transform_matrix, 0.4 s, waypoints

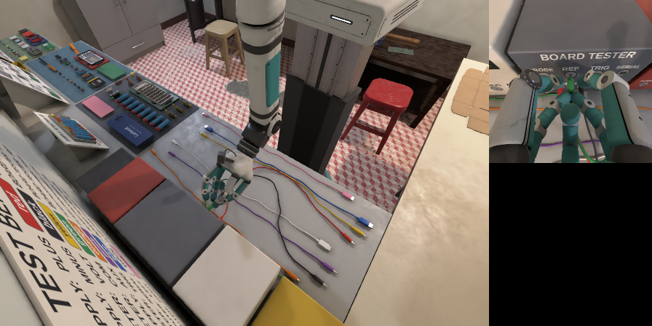R 578 115 105, 82 7 -57, -41 -62 -67, 23, tips 0 -29 146, 28 -9 147, 5 6 146, 12 -17 93, -6 -3 146. Base. Camera 717 393 669, -40 -44 -80, -72 70 -3
matrix: 0.396 -0.409 0.822 0.578 -0.779 -0.623 0.066 0.115 0.485 -0.667 -0.566 0.105; gripper: 0.023; thumb: 0.000 -0.029 0.146; index: 0.028 -0.009 0.147; middle: 0.005 0.006 0.146; ring: 0.012 -0.017 0.093; little: -0.006 -0.003 0.146
base: 0.000 0.000 0.000

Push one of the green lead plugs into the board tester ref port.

matrix: 0.415 -0.391 0.821 0.580 -0.772 -0.629 0.091 0.115 0.481 -0.672 -0.563 0.102; gripper: 0.019; middle: 0.001 0.001 0.142; little: -0.002 0.001 0.143
